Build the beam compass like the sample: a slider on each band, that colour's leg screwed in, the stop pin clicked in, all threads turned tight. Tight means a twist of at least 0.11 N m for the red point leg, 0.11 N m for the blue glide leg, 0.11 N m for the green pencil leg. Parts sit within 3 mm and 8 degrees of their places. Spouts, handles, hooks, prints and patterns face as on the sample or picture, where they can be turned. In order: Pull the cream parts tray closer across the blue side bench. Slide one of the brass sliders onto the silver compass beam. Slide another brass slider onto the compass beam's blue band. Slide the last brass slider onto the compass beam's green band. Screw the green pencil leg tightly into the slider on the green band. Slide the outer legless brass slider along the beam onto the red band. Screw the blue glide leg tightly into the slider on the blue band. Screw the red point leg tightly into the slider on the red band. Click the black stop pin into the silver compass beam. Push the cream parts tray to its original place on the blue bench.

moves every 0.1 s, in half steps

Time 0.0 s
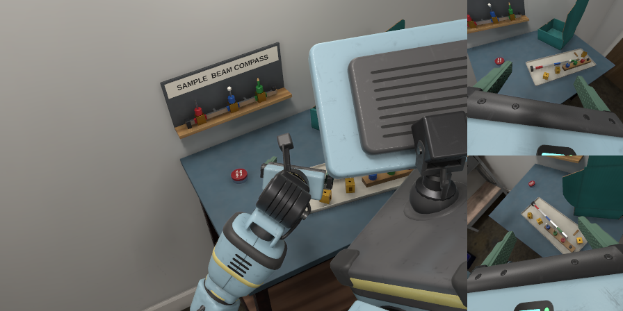C538 R603635467426561530540504592110e692656427 L513646421523543587595511470110e455679347

hold
B499501495
B497505483
B495510467
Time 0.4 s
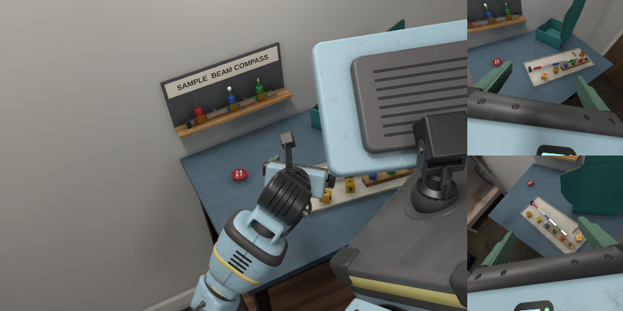C538 R607635466427561532543504590110e694656424 L516647422526543586594511467110e455679349

B493514453
B492518441
B491520435
B491520431
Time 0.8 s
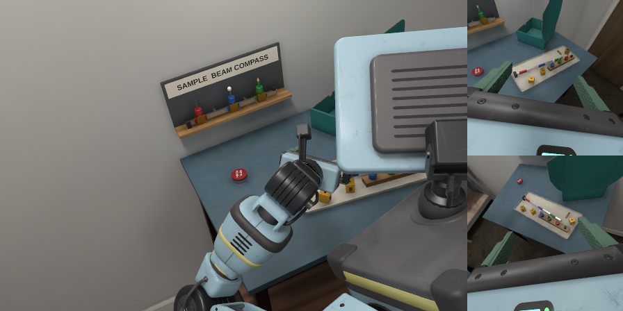C538 R625635451434561545558504581110e703656397 L528646425541543580586511450110e455679362

B491520432
B492518438
B493516447
B494511461
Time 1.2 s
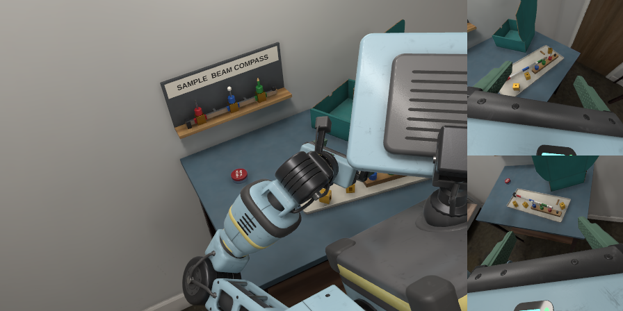C538 R641635434443561556572503569110e708657365 L540646425554543572576511436110e458679378

B496507477
hold
hold
hold
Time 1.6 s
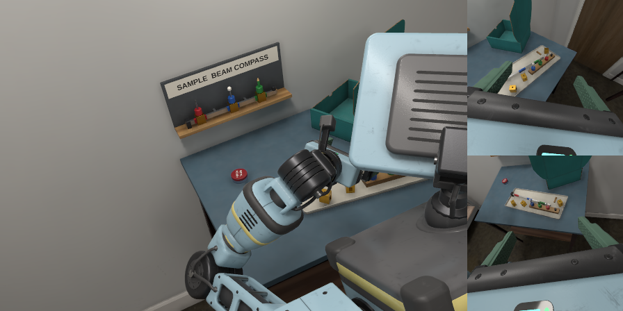C538 R643635431445561557574504568110e708656358 L542646425556543570574511434110e459679381

hold
hold
hold
hold
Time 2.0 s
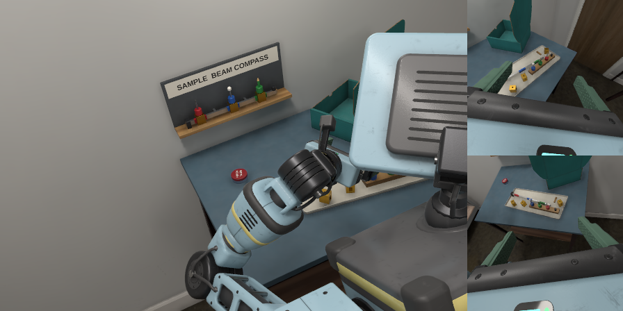C538 R643635431445561557574504568110e708656358 L542646425556543570574511434110e459679381

R490508510500496497460 L490492500
R477516523498492493460 L476480499
R458528541497484488460 L453462499
R440540555495478484460 L437448499
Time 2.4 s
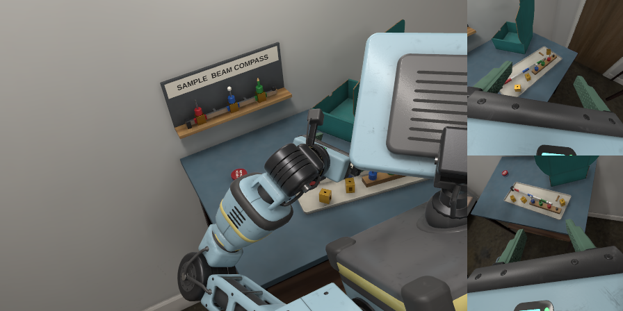C538 R636640438444565551567500574063e708653365 L535640425556543571574511434110e456677379

R429550559495474481472 L430442499
R423554557495472481500 L433444499
R418554553495472481500 L448456498
R418556550496472479500 L466472499
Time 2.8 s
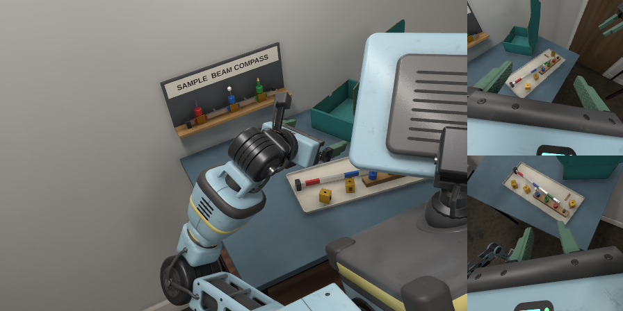C538 R619651449445576536550495587042e705648389 L522630425556544570574511434110e449670375

R419558546496474479500 L484488501
R417558542495474481500
R418558537495474481500 L500500500
R416560536496472479500e428512603
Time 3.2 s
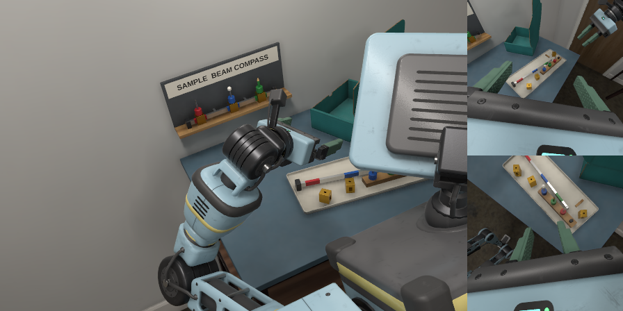C538 R601665458452585522530492595042e693651415 L521629425556544570574511434110e448669375

R416562533496472479500
R417562532496472479500
R418566530495472481500
R420564529495474481500
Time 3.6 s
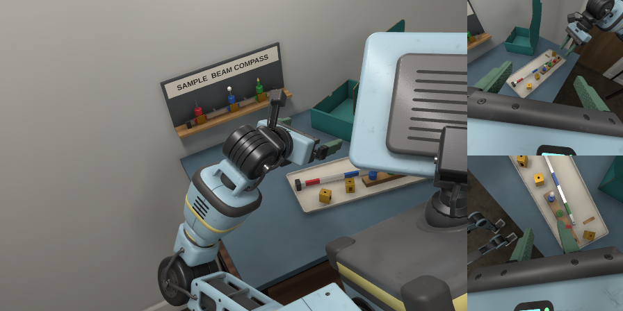C538 R583679465462592509507494600042e674654434 L521629425556544570574511434110e448669375

R420568529496474479500
R424568530496474479500
R428568530495474481500
R438564528495476484500
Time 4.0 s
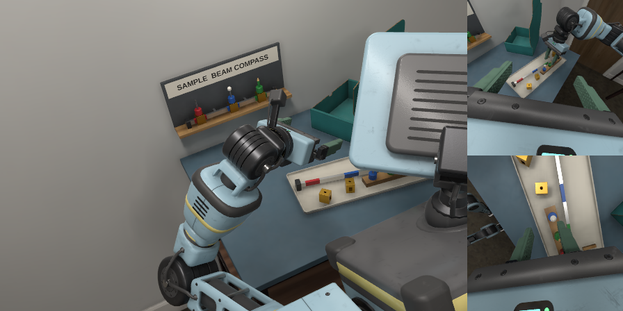C538 R567694472476597498486498599042e652659446 L521629425556544570575511434110e448669375

R456548521497482488500
R472530514499488492500
R487514507
hold
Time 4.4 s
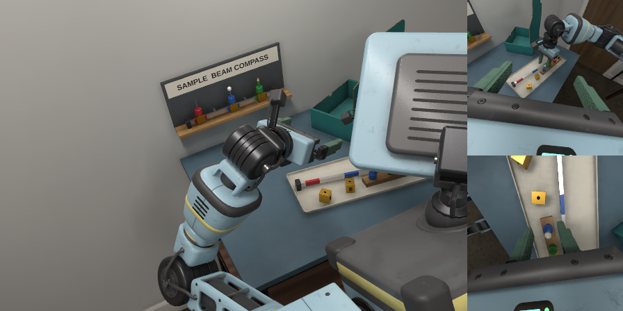C538 R561700474482598496479500598042e641661448 L521629425556544570574511434110e448669375

hold
hold
R500506500
R500516500
R500532500
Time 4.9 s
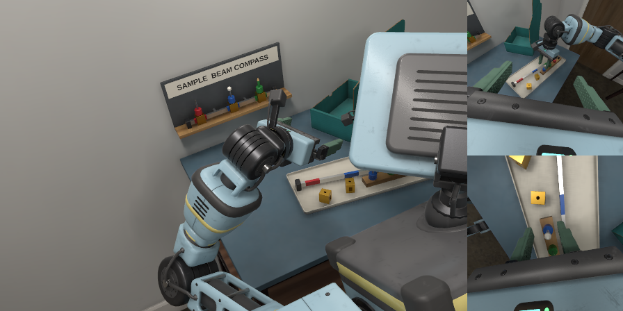C538 R561701474481598496479500598042e641662448 L521629425556543570574511434110e448669375

R497544500500498500500
R497552500e501516498
R499554502
R502550501
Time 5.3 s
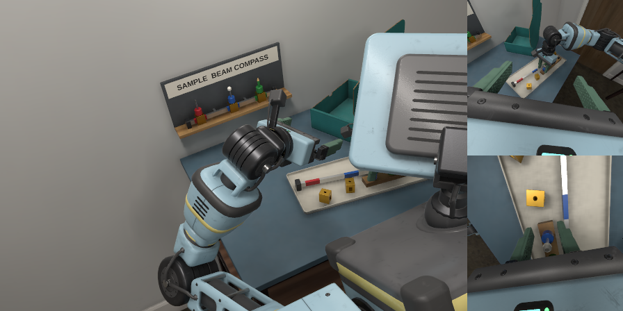C538 R561712474481598496478500598042e642666448 L521629425556544570574511434110e448669375

R500540500
R500526500
R500512500
R500506500
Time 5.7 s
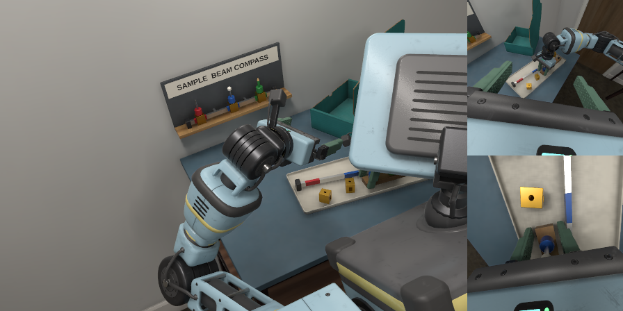C538 R561718474481598496478500598042e642668447 L521629425556543570574511434110e448669375

hold
hold
R500498500500500500460
R500498500500500500460
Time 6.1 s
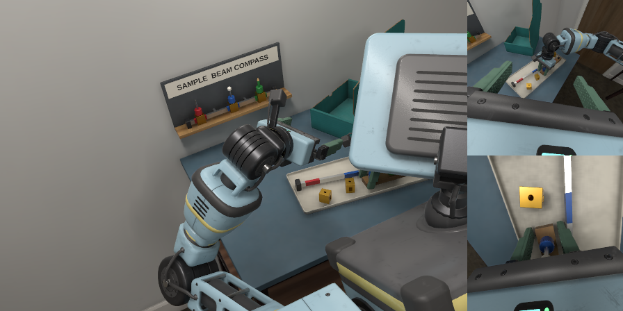C538 R561718475481598496478500598035e642669447 L521629425556543570574511434110e448669375

R500500500500500500465
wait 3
R497500498
R492500494
R483500487
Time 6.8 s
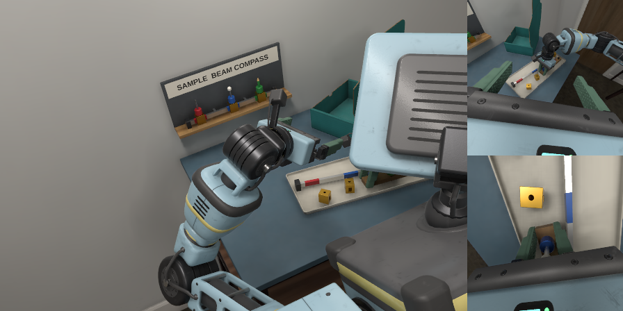C538 R560718474481598495478500598030e642669447 L521629425556544570574511434110e448669375

R473500482
R464500475
R455500467
R447500461
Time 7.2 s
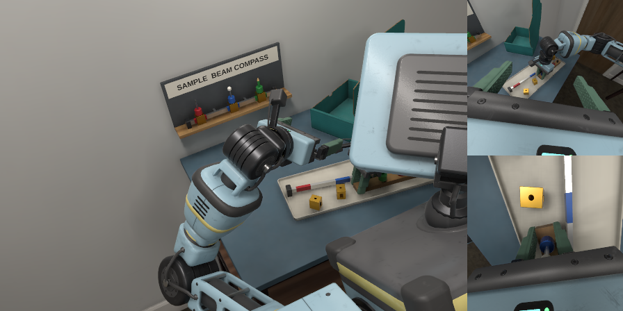C538 R552718468481598496479500598030e637669448 L521629425556544570574511434110e448669375

R443500459
R442500457
R442500457
R442500457
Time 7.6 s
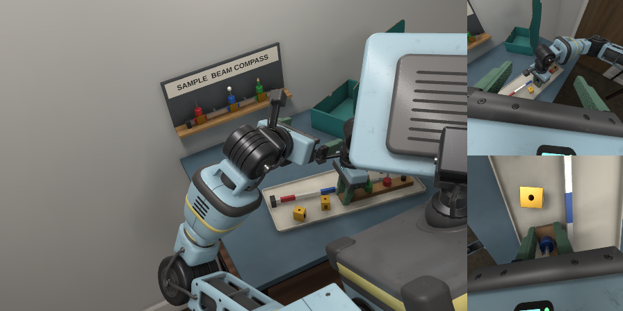C538 R540718459481598496479500598030e627670449 L521629425556544570574511434110e448669375

R442500457
R442500457
R443500459
R448500462
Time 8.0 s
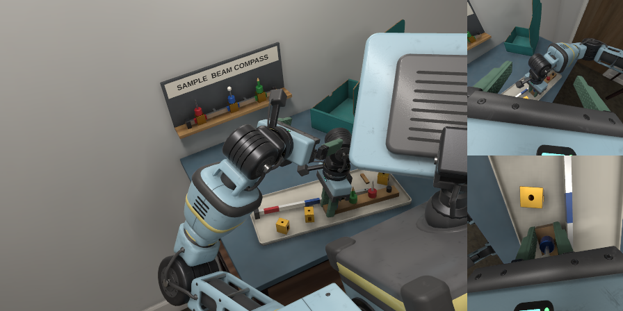C538 R527718450481598496479500598030e615671448 L521629425556544570574511434110e448669375

R453500466
R464500472
R473500479
R481500488
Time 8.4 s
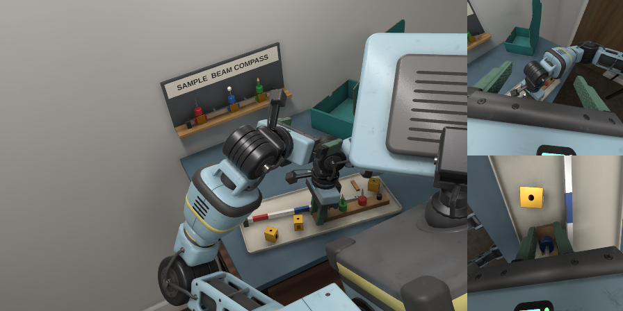C538 R520718445481598496478500598030e607671447 L521629425556544570574511434110e448669375

R489500491500500500512
L500500500
hold
hold
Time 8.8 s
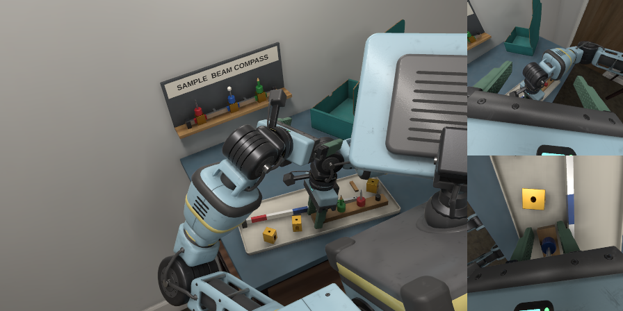C538 R519718444481598496478500598042e606671446 L521629425556543570574511434110e448669375

hold
hold
hold
R500486500
R500468500
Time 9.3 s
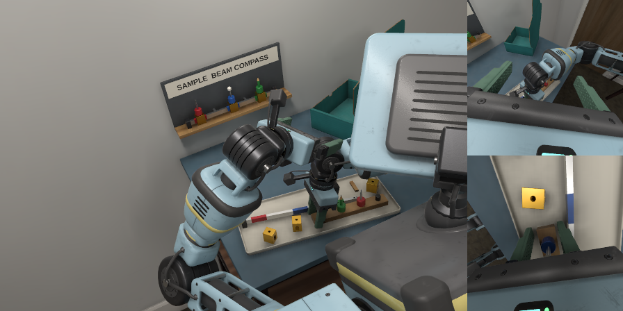C538 R519717444481598495478500598042e606670446 L521629425556544570574511434110e448669375

R500440500
R498418499
R500410500
R500412500
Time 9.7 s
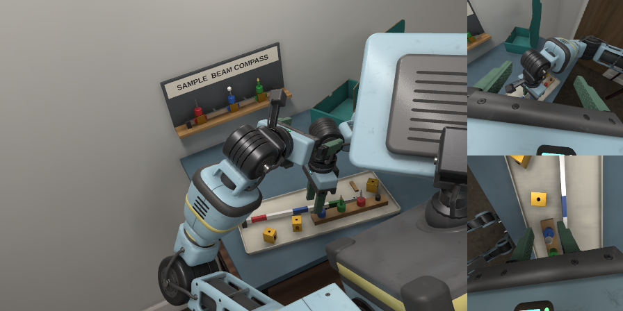C538 R519701444481598496478500598042e605662447 L521629425556543570574511434110e448669375

R500432500
R500458497
R498482499
R500494500
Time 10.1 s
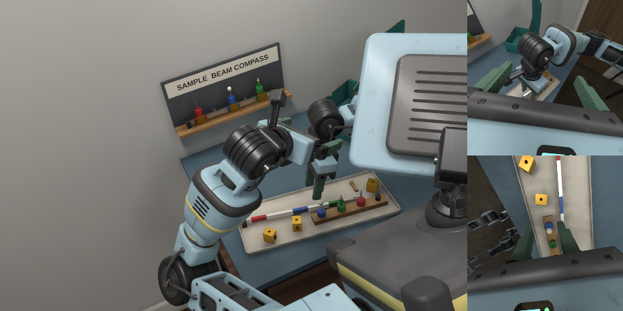C538 R519691444481598496479500598042e603657448 L521629425556543570574511434110e448669375

hold
hold
R509502505500504503503 L497514500499504502460
R520506510501508506500 L493534502498508503460
R538510519501516511500 L484562508495514506460
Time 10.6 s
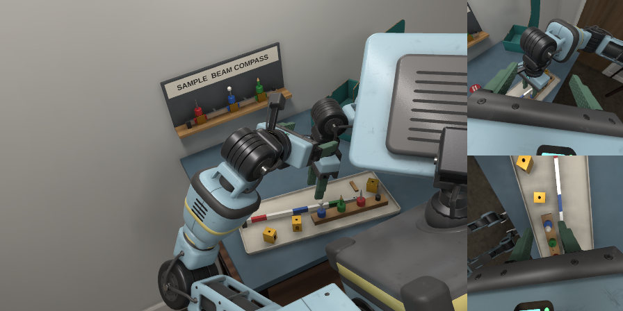C538 R521691445479598497481500598045e607658448 L520632425558545568572511432085e448672373

R553510526502522517500e584516512 L479584511493518509460
R564510532502526520500 L474596518490522510460
R567510531502528520500 L470598522490524510469
R568510533502528520500 L465600529490524510500
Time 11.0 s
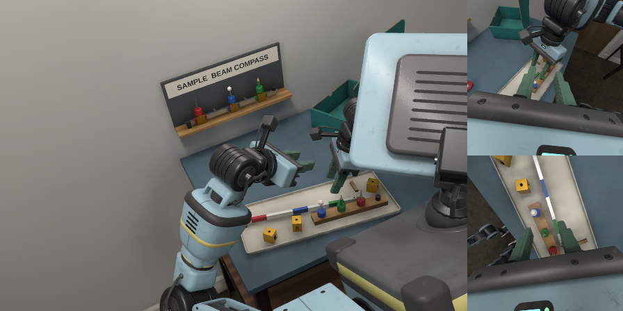C538 R534693451466594504501496600045e627662450 L514652429564553555560511420025e446685365

R570508534502528520500 L463598532491524511500
R570512534502528520500 L462594536491524511500
R568516533502528520500 L461592538489524511500
R565522533502530520500 L458590538489524511500e514512508
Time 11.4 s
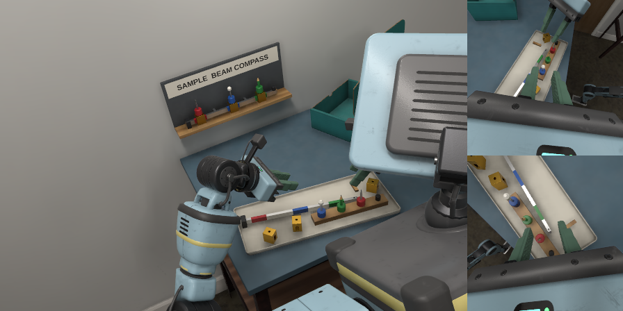C538 R549696458454588514523496597045e649667446 L506673436569562538543508410024e447691362

R565526533502530520500 L455588538491524511500
R560532531504526518500 L454590540491524511500
R553534526502524517500 L454590540490522513500
R538528519500518513500 L453584537491522511500
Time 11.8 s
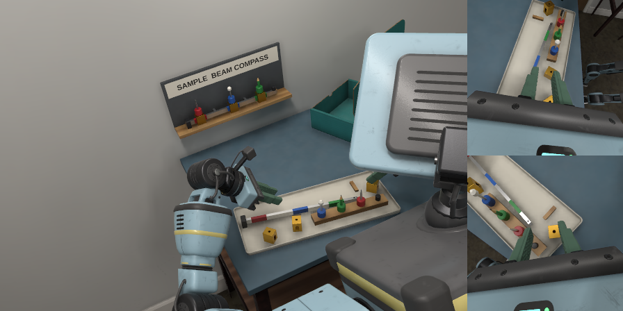C538 R563702465447580526543499590045e666672437 L496693445569570520525503403024e450691366

R523516513501512508500 L457576533493520509500
R511508506 L468558525495514509500
L479536517497510508500
L488516509
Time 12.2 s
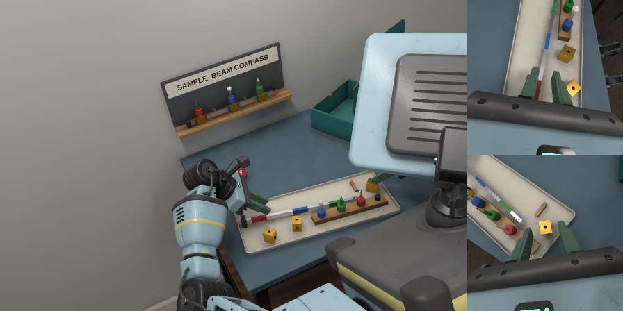C538 R566705467445578530548500588045e670673434 L489706450566574509513500401024e453688372

hold
hold
hold
R497504500 L503506500
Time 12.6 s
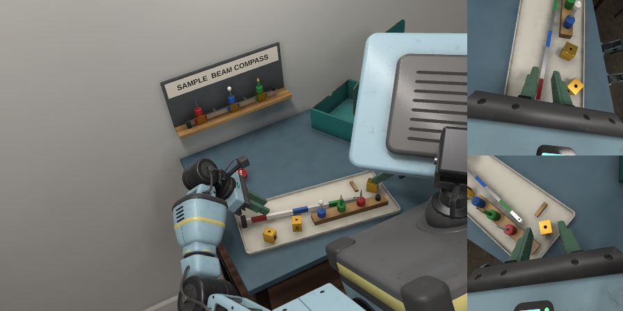C538 R566705467445578530548500588045e670673434 L489706451566575508513500401024e454688372

R494512501 L506514502
R490524503 L509526505
R489530504500502500500e489508504 L512536504
R489532504 L512538501
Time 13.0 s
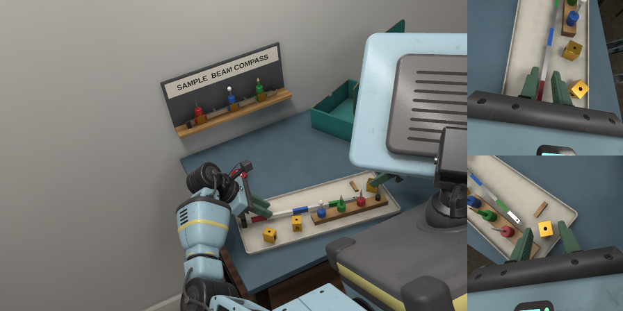C538 R564709467445578530548500588045e669674435 L491712451566575508513500401024e455690372

R491526505 L509532502
R495520504 L506520502
R497510500 L504510501
L503504500
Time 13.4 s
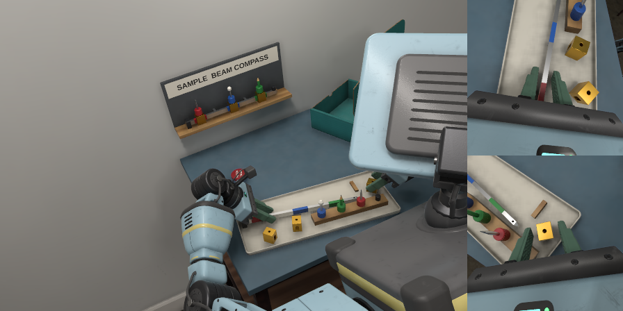C538 R563713468445578530548500588045e667676435 L492716451566575508513500401024e456692371

R500500500
hold
R500500500500500500460 L500500500500500500476
R500500500500500500460
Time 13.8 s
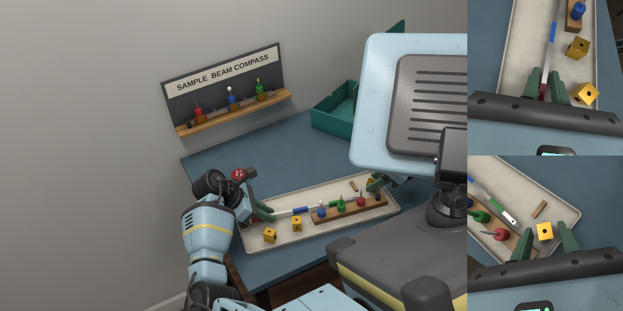C538 R563714468445578530548500588036e667676435 L492717451566575508513500401012e456692371

R500500500500500500460
R500500500500500500471
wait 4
R500494500 L500492500
R500486500500498500500 L499484502
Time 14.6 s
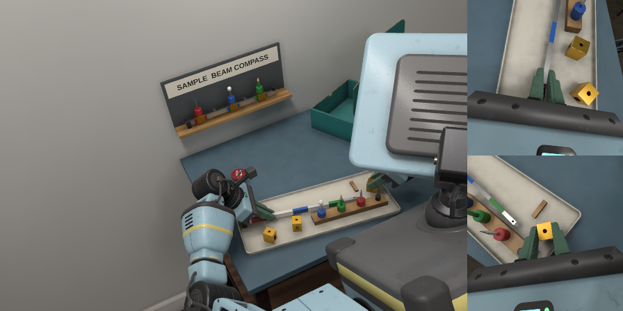C538 R563713468445578530548500588024e667676435 L492716451566575508513500401007e456692371

R497476500500494500500 L499472504501494498500
R496474499500488500500 L501464506500490497500
R494480498500478500500 L499468507501490496500
R493486499502472501500 L499478507501490496500
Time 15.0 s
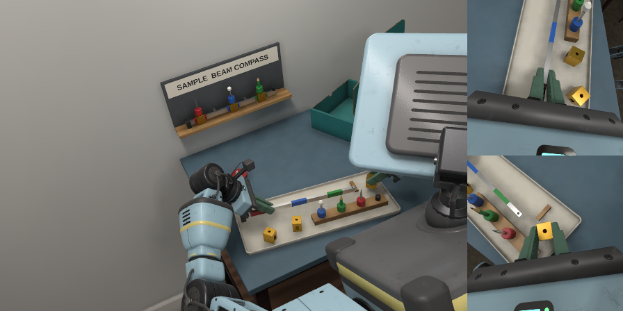C538 R562709468443578524540500592024e667674436 L492710453566574512518500402007e455691371

R491490498502468501500
R491494498500466500500 L500496500500498500500
R491494498500466500500
R491494498500466500500
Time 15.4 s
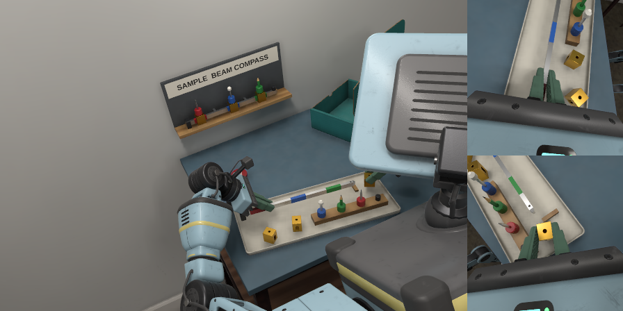C538 R560707467438578510516500599024e666673437 L492708453566573514521500402007e454691371

R491494498500466500500
R492496497500466500500
R494496498500468500500e483496509
R496496499500472500500
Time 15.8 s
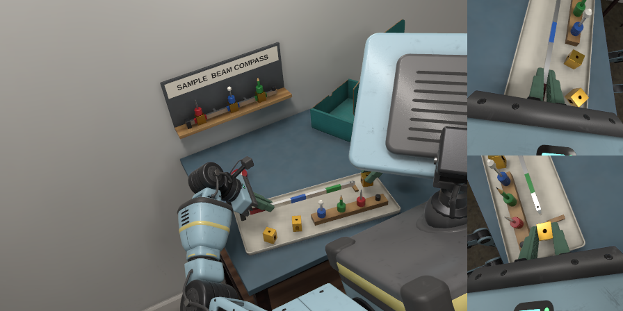C538 R558706467438578494490500600024e662673439 L492708453566574514521500402007e454690371

R496496499500480500500
R498498499500486500500
R498498499
hold
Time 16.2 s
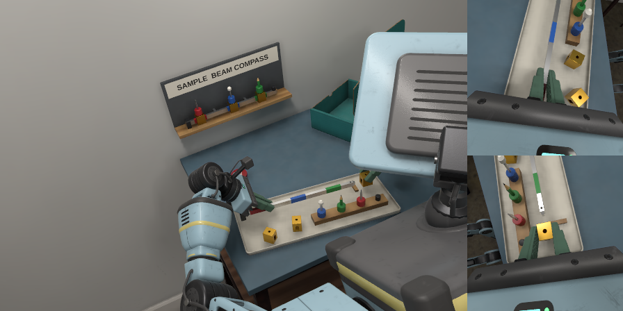C538 R558706467439578487479501598024e659673440 L492709453566574514521500402007e454690371

hold
hold
R497500500
R491500498
R484500498502498501500
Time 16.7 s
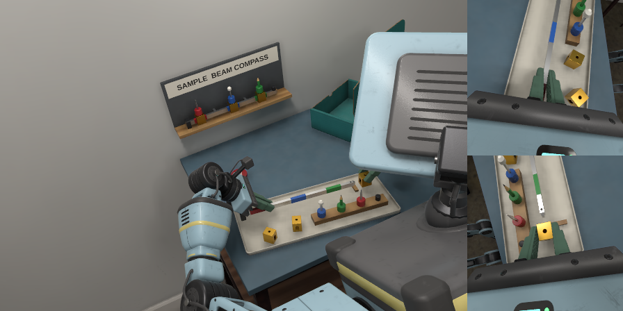C538 R557706467439578487479501598024e658673441 L492708453566574514521500402007e454690371

R478500496
R476500494
R479500494
R485500496
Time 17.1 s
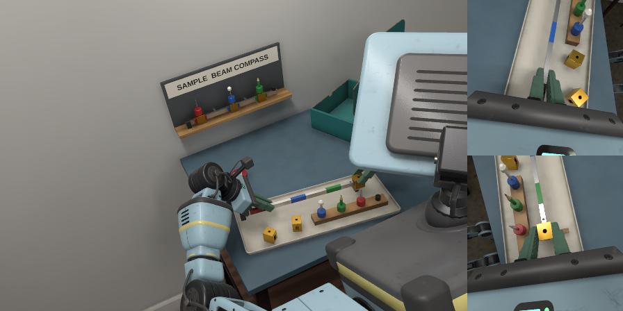C538 R552706466439578487478500598024e655674442 L492709453566574514521500402007e454690371

R491500498
R496498499
hold
hold
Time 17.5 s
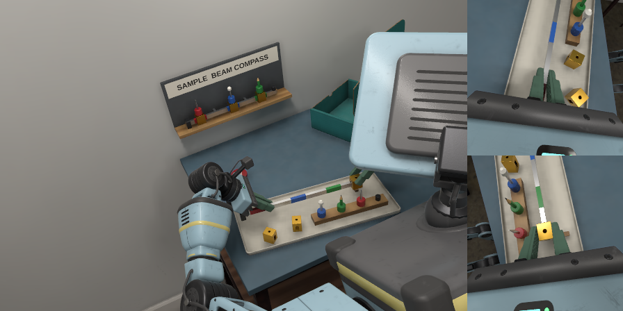C538 R550706465439578487478500598024e654674442 L492708453566573514521500402007e454690371

R500500500
R498500499
R490500497
R474500495
R450498489
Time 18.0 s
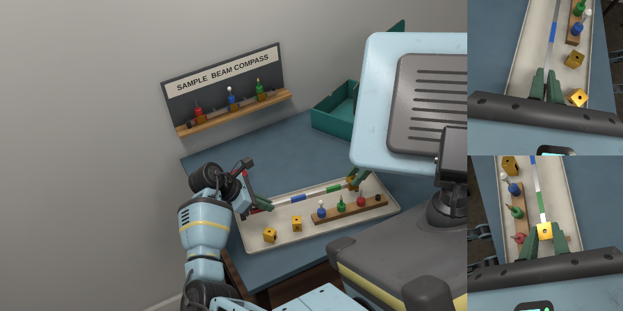C538 R546706465439578487479500598024e652675443 L492708453566574514521500402007e454690371

R429498483
R416498481
R413498481
R412500480
